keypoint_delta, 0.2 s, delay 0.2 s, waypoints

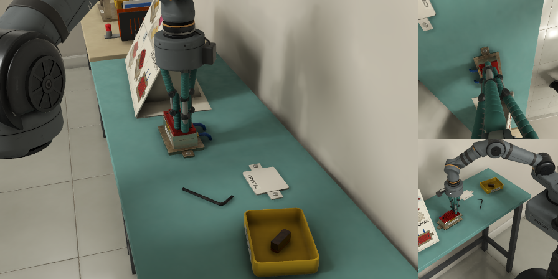R -67 490 948, -1 100 0, -69 -1 -72, 10. Base. Camera 550, -1 49 87, 100 2 0

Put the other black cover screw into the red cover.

R500500498504500504496500496 B500500500
